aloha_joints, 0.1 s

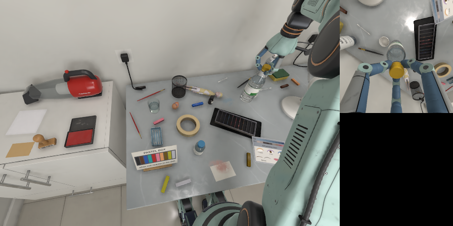R joints 33 26 68 7 76 -139, 479 -295 223, 0 1 -100, -27 96 1, 20, tips 0 -18 145, 16 9 145, -15 8 144. Torso joints 147. Base. Head -10 56. Camera 53 197 635, 55 -10 -83, -18 -98 0
[0.572, 0.461, 1.187, 0.114, 1.332, -2.435, 0.14, 0.000, -0.018, 0.145, 0.016, 0.009, 0.145, -0.015, 0.008, 0.144, 0.147, 0.000, 0.000, 0.000, -0.176, 0.978]

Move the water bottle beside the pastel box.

[0.617, 0.437, 1.243, 0.118, 1.305, -2.484, 0.04, 0.000, -0.006, 0.139, 0.001, 0.000, 0.136, -0.001, 0.001, 0.136, 0.147, 0.000, 0.000, 0.000, -0.177, 0.978]
